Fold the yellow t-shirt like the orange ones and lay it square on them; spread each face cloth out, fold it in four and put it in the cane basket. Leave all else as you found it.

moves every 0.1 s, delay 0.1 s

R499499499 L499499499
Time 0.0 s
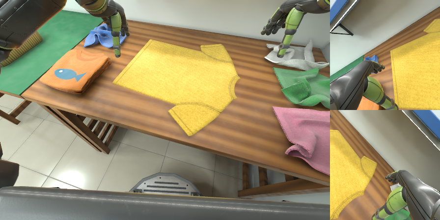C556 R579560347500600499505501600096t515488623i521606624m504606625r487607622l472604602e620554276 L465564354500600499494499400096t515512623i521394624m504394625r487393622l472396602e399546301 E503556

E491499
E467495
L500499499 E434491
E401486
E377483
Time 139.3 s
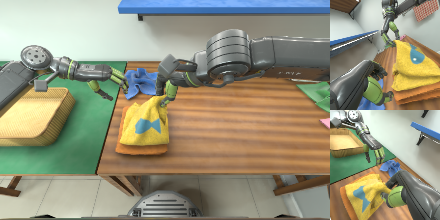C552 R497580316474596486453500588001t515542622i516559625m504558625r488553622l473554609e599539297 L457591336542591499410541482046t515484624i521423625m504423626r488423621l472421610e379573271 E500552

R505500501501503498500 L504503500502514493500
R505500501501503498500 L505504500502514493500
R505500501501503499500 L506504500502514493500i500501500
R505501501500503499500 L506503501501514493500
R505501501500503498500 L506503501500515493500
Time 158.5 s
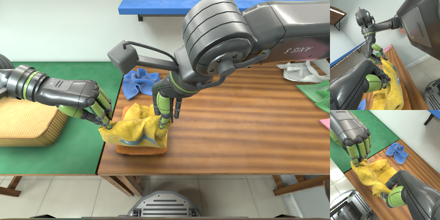C552 R497573293491593463468532589001t515542622i516559625m504558625r488553622l473554609e586526301 L463573293536593492407535492000t514452624i523445627m504456624r488453622l473451609e368560252 E500552

R501499491495499499500 L501499491495502500500
R501499494497500499500e498496499 L501499494496502500500
L501499497
hold
hold
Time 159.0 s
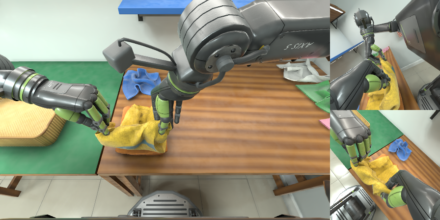C552 R497573290493591459468537587001t515542622i516559625m504558625r488553622l473554609e585525301 L462573290536592486407535492000t514452624i523445627m504456624r488453622l473451609e368560252 E500552

R502499499
hold
hold
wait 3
R501500503501500500500 L501499503501499501500
R501500507503500501500 L501499507502499501500
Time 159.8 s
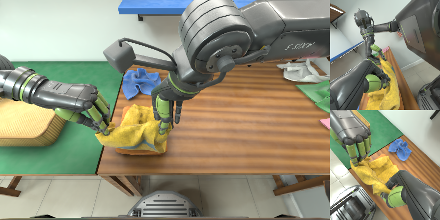C552 R497573290493591459468537587001t515542622i516559625m504558625r488553622l473554609e585525301 L463573290536592486407535492000t514452624i523445627m504456624r488453622l473451609e368560252 E500552

R502500511505500502500 L502500511502499500500
R502501514506500502500 L502501514503499500500
R502502515506500502500 L502502516503499501500
R501503515506500502500 L501503516503499501500
R501504515506501502500 L501503515503499501500
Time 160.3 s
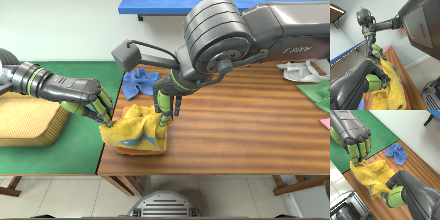C552 R497574297490594467467528590001t515542622i516559625m504558625r488553622l473554609e587527301 L463574297535593490406534491000t514452624i523445627m504456624r488453622l473451609e370562256 E500552

R502504514506501502500 L502503514504499501500
R502504514506500502500 L502503515504499501500
R502504514505500502500 L502504514504499501500
R501506514505501502500 L502506514504498501500
R501507513505502502500 L502507514504498502500
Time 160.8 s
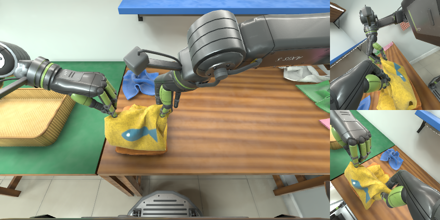C552 R497577305487596477467518593001t515542622i516559625m504558625r488553622l473554609e589530300 L463576305534594497406533492000t514452624i523445627m504456624r488453622l473451609e372565261 E500552

R501507513505502502500 L502507513503499502500e503501507
R502508513505501502500m500487494 L502508513503499502500
R501509512504501502500 L502508513
R501509512504502501500 L502509512501500501500
R501509512504502501500r500499500 L502510512500500502500
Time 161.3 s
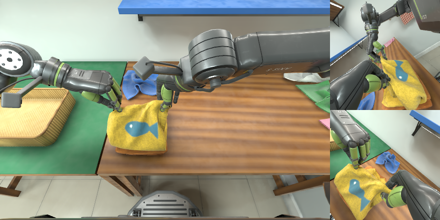C552 R497582314483598486469508595001t515542622i516559625m503557625r488553622l473554609e591535301 L464582314531595503405531491000t514452624i523445627m504456624r488453622l473451609e374567266 E500552

R501509511504501501500 L502510512
R502510511503501501500 L502509512501500502500
R501511511503502502500 L501510511
R501512510503502501500 L501511511500499501500
R501512510502502501500 L502512510500500501500
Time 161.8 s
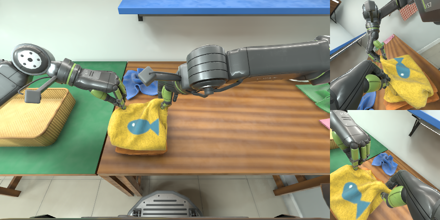C552 R497588321481598493471501596001t515542622i516559625m503557625r488552622l473554609e591539302 L464588321528596503404528492000t514452624i523445627m504456624r488453622l473451609e377570270 E500552

R501512509 L501512509500500502500
R501513509501501500500 L501512509
R501513508501502500500e497506502 L501512508
R500513507500502500500e498505502 L501513507500500501500
R500512506500502500500 L500512506
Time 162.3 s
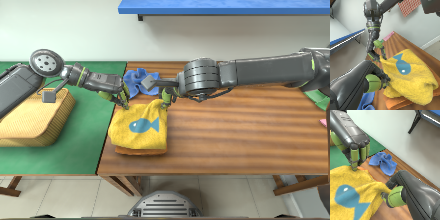C552 R497595326480598495474500596001t515542622i516559625m503557625r488552622l473554609e591543302 L464595326527596502404527491000t514452624i523445627m504456624r488453622l473451609e379573272 E500552

R500511505 L501510505
R501508503 L501507503
R501505501500501500500 L501504502501500501500
R501502500
hold
